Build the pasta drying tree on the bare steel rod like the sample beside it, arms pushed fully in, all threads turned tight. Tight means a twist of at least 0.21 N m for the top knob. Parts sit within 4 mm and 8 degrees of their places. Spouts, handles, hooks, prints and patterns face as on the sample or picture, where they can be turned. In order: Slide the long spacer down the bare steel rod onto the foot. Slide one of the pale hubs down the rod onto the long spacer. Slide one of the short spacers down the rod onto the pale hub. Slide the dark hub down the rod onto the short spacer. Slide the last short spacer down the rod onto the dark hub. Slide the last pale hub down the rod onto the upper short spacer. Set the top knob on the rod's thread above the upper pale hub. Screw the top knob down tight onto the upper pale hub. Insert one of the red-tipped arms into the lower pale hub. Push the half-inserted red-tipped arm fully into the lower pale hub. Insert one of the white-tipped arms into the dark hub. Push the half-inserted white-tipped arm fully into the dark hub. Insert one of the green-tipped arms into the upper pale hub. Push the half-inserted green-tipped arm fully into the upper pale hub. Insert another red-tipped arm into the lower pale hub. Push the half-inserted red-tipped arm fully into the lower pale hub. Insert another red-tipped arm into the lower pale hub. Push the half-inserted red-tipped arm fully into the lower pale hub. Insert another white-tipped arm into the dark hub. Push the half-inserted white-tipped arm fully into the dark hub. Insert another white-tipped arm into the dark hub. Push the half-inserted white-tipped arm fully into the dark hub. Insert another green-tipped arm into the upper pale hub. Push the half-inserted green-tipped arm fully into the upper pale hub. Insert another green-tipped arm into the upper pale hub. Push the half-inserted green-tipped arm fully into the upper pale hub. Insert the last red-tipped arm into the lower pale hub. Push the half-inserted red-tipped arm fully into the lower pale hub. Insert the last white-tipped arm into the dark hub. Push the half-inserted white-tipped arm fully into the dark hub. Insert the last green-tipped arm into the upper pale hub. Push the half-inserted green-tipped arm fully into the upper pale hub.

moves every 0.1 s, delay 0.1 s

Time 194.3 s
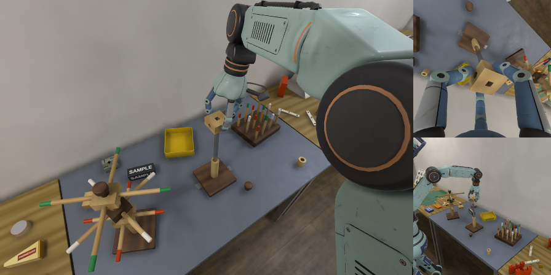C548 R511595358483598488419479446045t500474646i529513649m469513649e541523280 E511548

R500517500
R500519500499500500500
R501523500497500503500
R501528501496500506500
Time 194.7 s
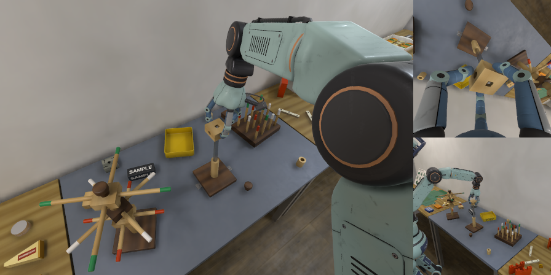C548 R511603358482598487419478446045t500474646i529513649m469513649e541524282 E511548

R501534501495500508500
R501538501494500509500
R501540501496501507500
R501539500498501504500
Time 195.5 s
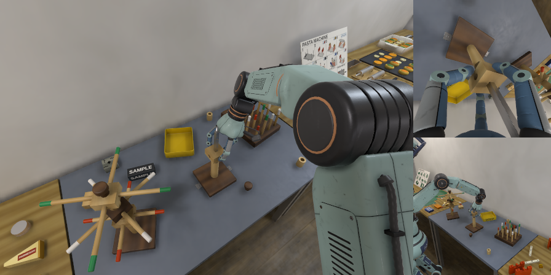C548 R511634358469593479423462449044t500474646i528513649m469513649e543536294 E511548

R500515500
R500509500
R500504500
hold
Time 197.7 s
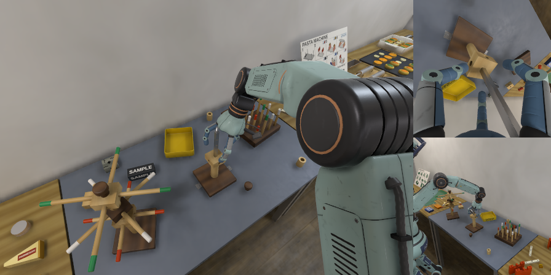C548 R511627358469593479423462449076t500463646i544525647m456525647e543534293 E511548

R499446500
R500447500
R500451500
R500455500
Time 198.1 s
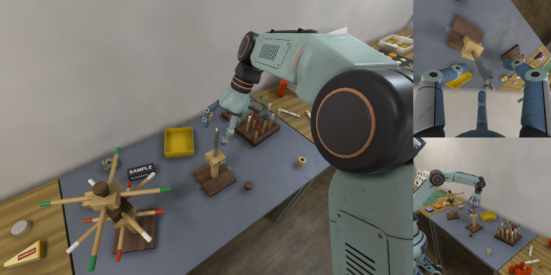C548 R511604358469593479422463449076t500463646i544525647m456525647e544528287 E511548

R500464499499499500500
R500474500
R500483500
R500491500
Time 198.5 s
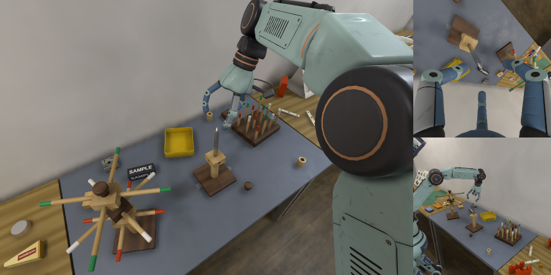C548 R511589358469593479423462449076t500463646i544525647m456525647e544526285 E511548

R500496500
hold
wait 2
B503500506
B507500517
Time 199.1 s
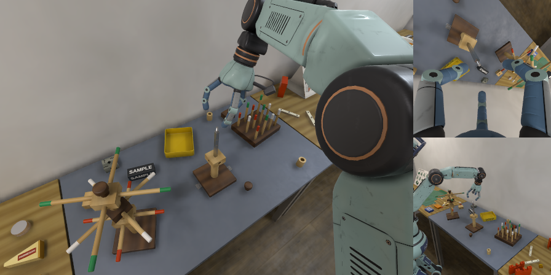C548 R511588357469593478423462449076t500463646i544525647m456525647e544526285 E511548

B512500529
B517500539
B522500550
B525500558
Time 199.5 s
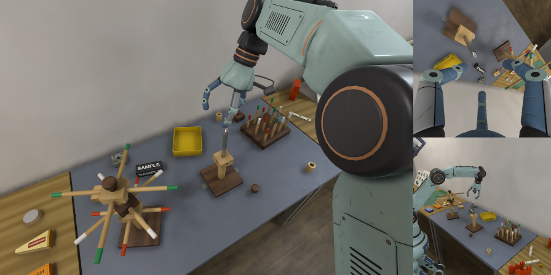C547 R511588358469593478423462449076t500463646i544525647m456525647e544526285 E511548

B528501565
B530501571
B532501576
R500500501 B533501577
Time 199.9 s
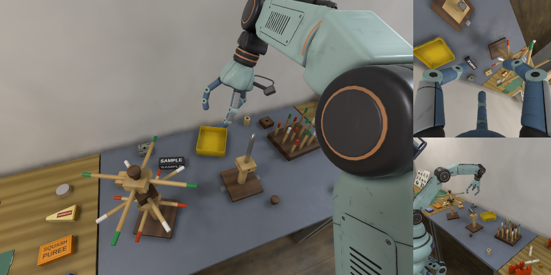C547 R511588358469593478423462449076t500463646i544525647m456525647e544526285 E511548

B534501578
B533501576
B531501573
B528501567
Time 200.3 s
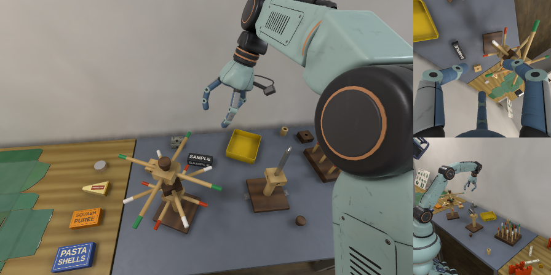C548 R511588358469593478423462449076t500463646i544525647m456525647e544527285 E511548

B525501560
B522501551
B518500542
B513500531
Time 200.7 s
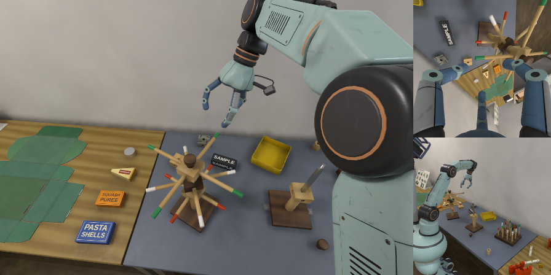C548 R511588358469593478423462449076t500463646i544525647m456525647e544527285 E511548

B508500519
B503500508
hold
hold
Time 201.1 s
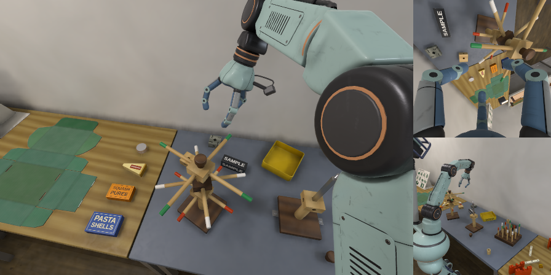C548 R511588357469593478423462449076t500463646i544525647m456525647e544527285 E511548

hold
hold
hold
hold
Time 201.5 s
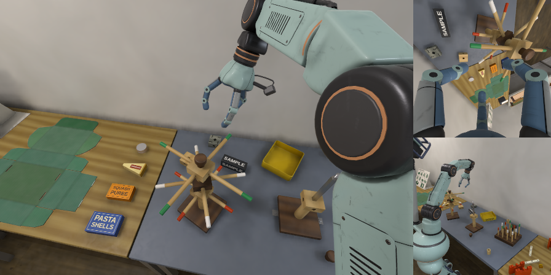C548 R511588358469593478423462449076t500463646i544525647m456525647e544527285 E511548

E498500
E482497
E452493
E418488
E392484
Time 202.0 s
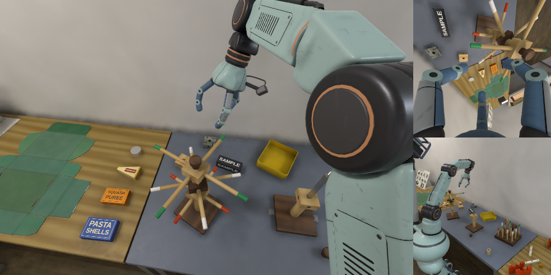C547 R502588358471593476427462444076t500463646i544525647m456525647e540527288 E507548

E383483
E393484
E421488
hold
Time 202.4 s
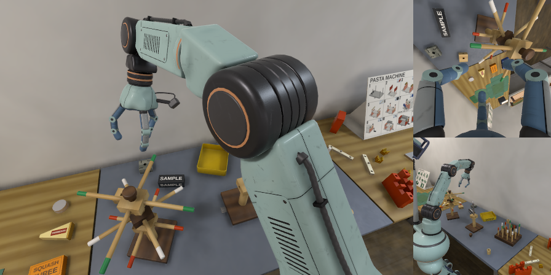C543 R445589345484593466460462417076t500463646i544525647m456525647e510528299 E480544

hold
hold
hold
hold
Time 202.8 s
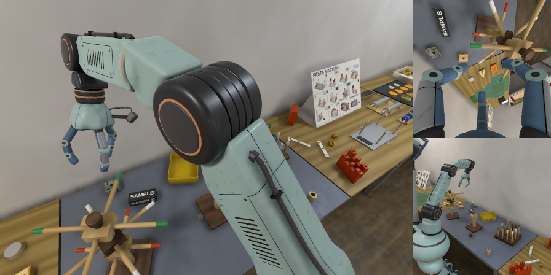C542 R428590335490593464473462411076t500463646i544525647m456525647e499529299 E472542

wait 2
R503501503500502500500i491495500m509495500
R506503507500505500500i490494500m510494500
R511507514500509499500i490494500m510494500
R516510520500512499500t500508499i491495498m509495498
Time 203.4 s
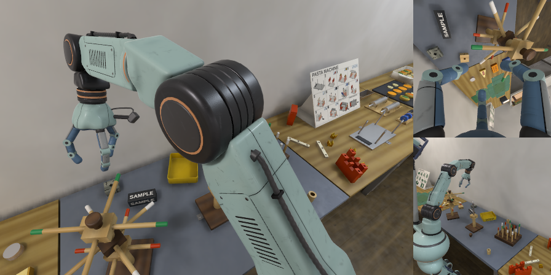C542 R429590336489593464470462412066t500463646i538521647m462522647e500528300 E471542

R521511524500515499500t500500501i497499500m503498500
R523512526500518499500
R524514527500518499500t500496501
R524515528500518499500
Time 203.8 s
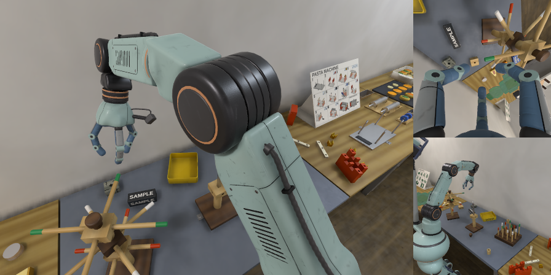C542 R437595346482593467451462421056t500465647i532518646m468518646e506526302 E471542

R524514528501518499500
R524514527501518499500
R524514526500518499500
R524514527500518498500
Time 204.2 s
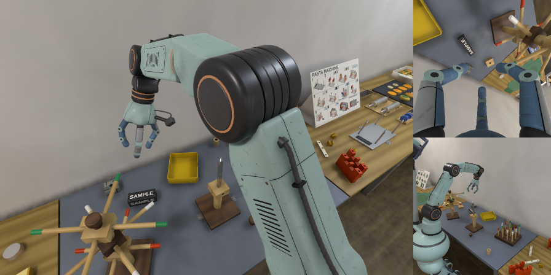C542 R448601358475593473431463437058t500463647i532519647m468518647e512525305 E471542

R524514527501518498500
R525514526501519499500
R524514525501518499500
R525514526501518499500
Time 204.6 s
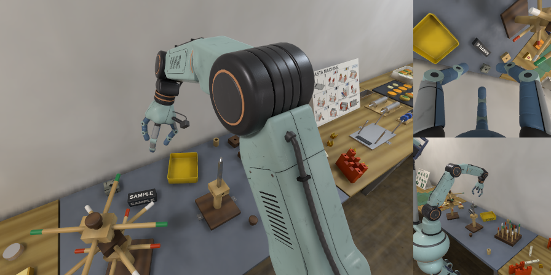C542 R458608370470593481416465459058t500463647i532519647m468518647e516525308 E471542

R525515526500518499500
R524514526500518499500
R524515526501518499500
R525515526501518499500
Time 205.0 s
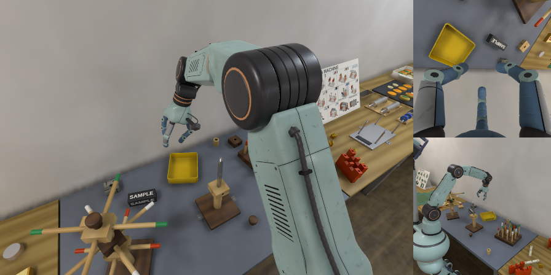C542 R469614381467594489408466483058t500463647i532519647m468518647e520527311 E471542

R525515525501519500500
R524514525501518500500
R524515525501518499500
R524516526501518499500
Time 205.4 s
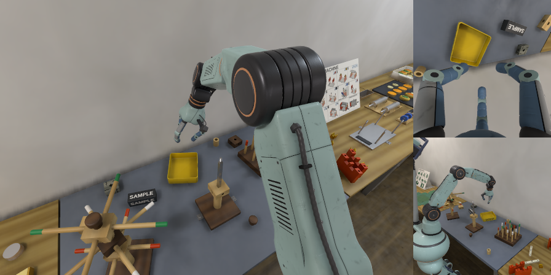C542 R480620393466594499406466508058t500463647i532519647m468518647e524529315 E471542

R524516526501519499500
R524515525501518500500
R524516524502518500500
R524516525502518500500
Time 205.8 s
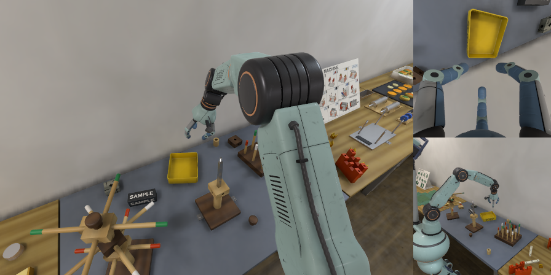C542 R490627404468594509412467534058t500463647i532519647m468518647e527533320 E471542

R523517525501518500500
R523518526501518500500
R522519526502518500500
R522521526502519500500
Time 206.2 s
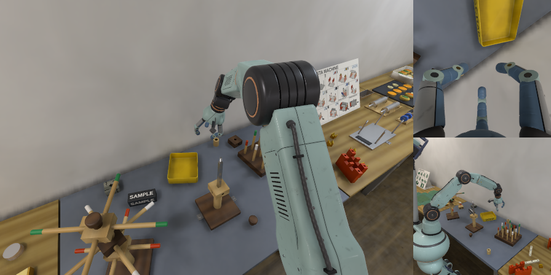C542 R501635415471594519424466555058t500463647i532519647m468518647e530538326 E471542

R521522528502519500500
R519525529502518500500
R515528528502515500500
R511530525502513501500
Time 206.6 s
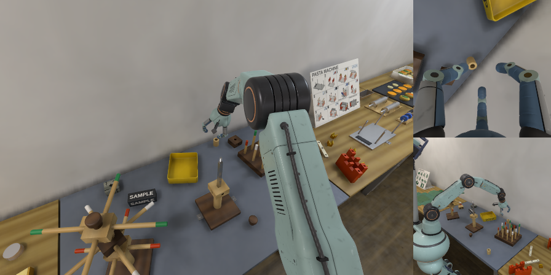C542 R510644428478593528442464573058t500463647i532519647m468518647e532546332 E471542

R507528517501508501500
R503523508501504500500
R500516502
R499509500
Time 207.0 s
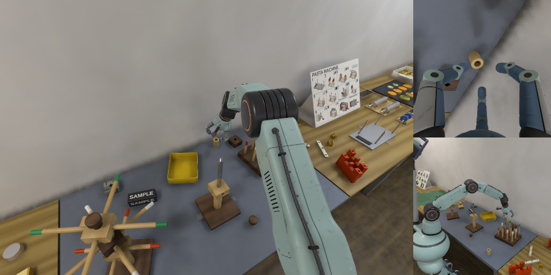C542 R514656435481593532453463580058t500463647i532519647m468518647e532557338 E471542

R500504500
hold
hold
hold
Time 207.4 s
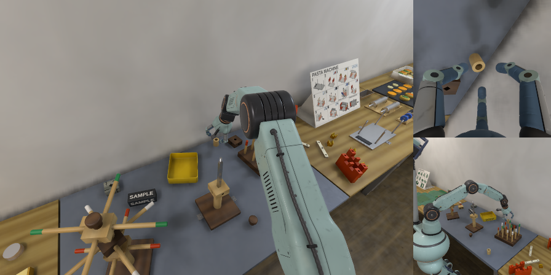C542 R513659435481593533453462580058t500463647i532519647m468518647e532558339 E471542

R500507500t500506500i496497500m505498500
R500514500
R500519500t500506500i495497500m505497500
R500521499t500506500i495497500m505497500
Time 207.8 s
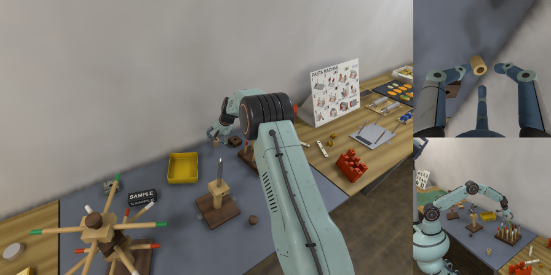C542 R513663435481593533453462580049t500468647i529517647m472517647e532560340 E471542

R500518499t500506500i495497500m505497500
R500512500t500506500i495497500m505497500
R500505500t500506500i495497500m505497500
Rt500506500i495497500m505497500
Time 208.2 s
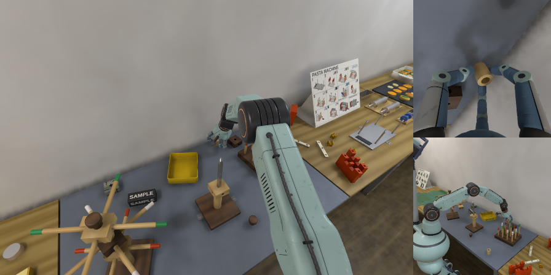C542 R513669435481593533453462580035t500476647i523513647m477513647e532564341 E471542

Rt500506500i495497500m505497500
Rt500506500i495497500m502499500
Rt500503498i495497498m505497498
Rt500508496i489494494m511493494
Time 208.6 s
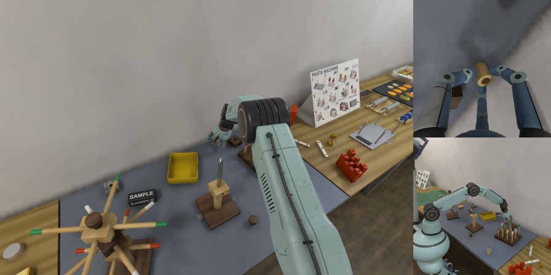C542 R513669435481593533453462580028t500481648i520512648m480512648e532564342 E471542

Rt500512493i483490490m517490490
Rt500513494m518491491
Rm517492492
Ri484492492
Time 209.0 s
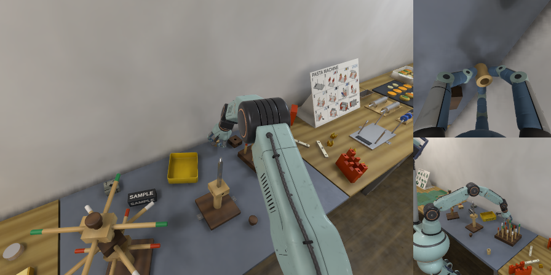C542 R513669435481593533453462580025t500481646i519510646m481510646e532564342 E471542

Rm516491492
hold
hold
R500495500
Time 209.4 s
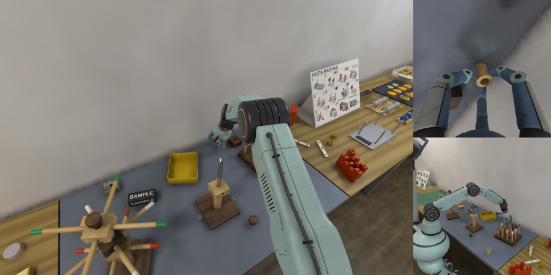C542 R513669435481593533453462580025t500481646i519510646m481510646e532564342 E471542

R500488500
R500477499
R500469497499499499500
R500464489499497499500
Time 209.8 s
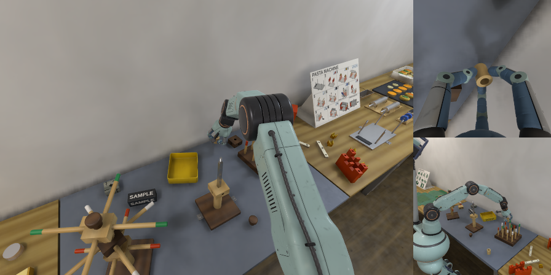C542 R513662435481593533453463580025t500481646i519510646m481510646e532561340 E471542

R500463480499494499500
R500462472498492499500
R499462467498491499500
R499463464498490499500
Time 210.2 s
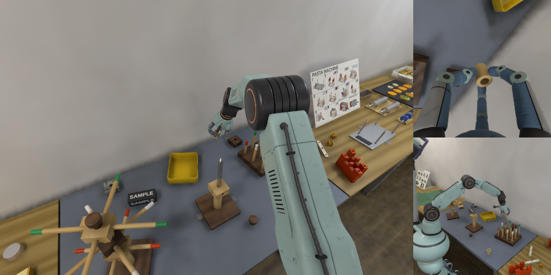C542 R513646425480594529445465576025t500481646i519510646m481510646e532547333 E471542

R499464462498490498500
R498464462498490498500
R498465461498489499500
R499466461498489499500
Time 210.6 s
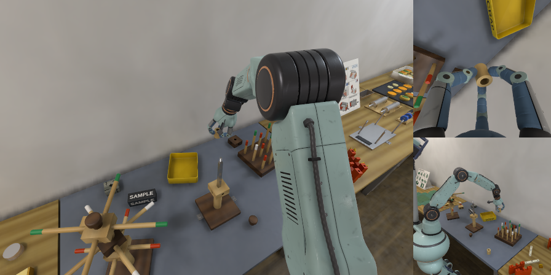C542 R513630409478594525433467567025t500481646i519510646m481510646e533530319 E471542

R499467461498489499500
R499467460498489499500
R499467460498490499500
R499468460498490499500
